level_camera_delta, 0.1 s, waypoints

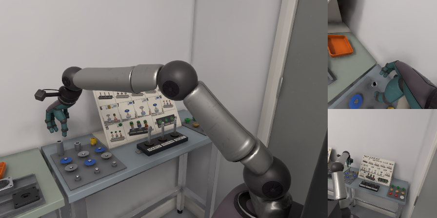R -382 335 710, 0 100 0, -84 1 54, 49, tips 15 15 124, 24 78 125, 7 79 125, -10 40 65, -22 39 59. Base. Camera 428, 1 32 95, 100 -3 0

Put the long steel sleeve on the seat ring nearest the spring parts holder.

R496520498500500501501t500500500i500500500m500501500r500500500l500500500 B500500500
